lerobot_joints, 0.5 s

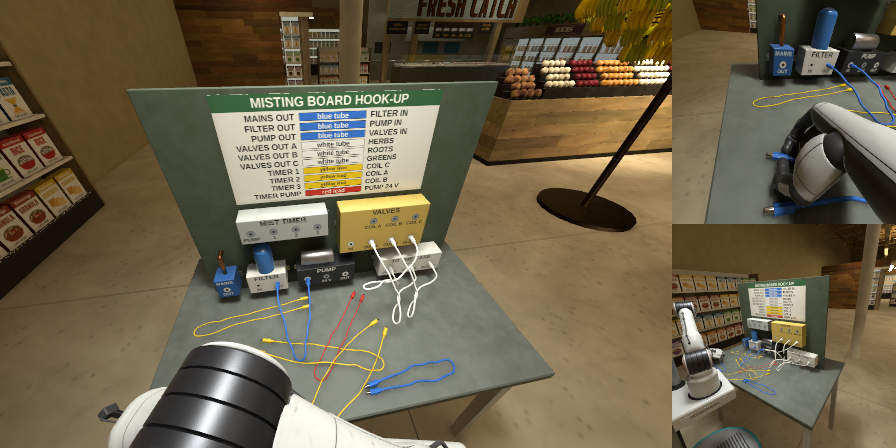R joints -83 41 108 -90 51 164, 294 590 780, 16 45 -88, 94 -34 0, 0, tips 25 50 154, 26 79 156, 9 62 90, -14 59 81, -31 59 73. Torso joints 502. Base. Camera 27 162 1584, 81 3 -59, 4 -100 0
{"j1.pos": -83.1, "j2.pos": 41.1, "j3.pos": 108.2, "j4.pos": -90.1, "j5.pos": 50.9, "j6.pos": 164.3, "grip.pos": 0, "thumb_x.pos": 24.6, "thumb_y.pos": 50.0, "thumb_z.pos": 154.5, "index_x.pos": 26.1, "index_y.pos": 79.5, "index_z.pos": 156.1, "middle_x.pos": 9.1, "middle_y.pos": 62.3, "middle_z.pos": 90.4, "ring_x.pos": -14.3, "ring_y.pos": 58.7, "ring_z.pos": 81.1, "little_x.pos": -30.7, "little_y.pos": 59.1, "little_z.pos": 73.1, "t1.pos": 502.3, "forward.pos": 0.0, "left.pos": 0.0, "turn_left.pos": 0.0}

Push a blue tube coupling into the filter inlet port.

{"j1.pos": -83.1, "j2.pos": 40.1, "j3.pos": 108.5, "j4.pos": -89.5, "j5.pos": 51.2, "j6.pos": 163.3, "grip.pos": 0, "thumb_x.pos": 27.5, "thumb_y.pos": 72.9, "thumb_z.pos": 142.6, "index_x.pos": 30.8, "index_y.pos": 58.8, "index_z.pos": 143.3, "middle_x.pos": 9.1, "middle_y.pos": 63.4, "middle_z.pos": 90.8, "ring_x.pos": -14.3, "ring_y.pos": 60.5, "ring_z.pos": 81.2, "little_x.pos": -30.4, "little_y.pos": 58.5, "little_z.pos": 73.3, "t1.pos": 502.3, "forward.pos": 0.0, "left.pos": 0.0, "turn_left.pos": 0.0}
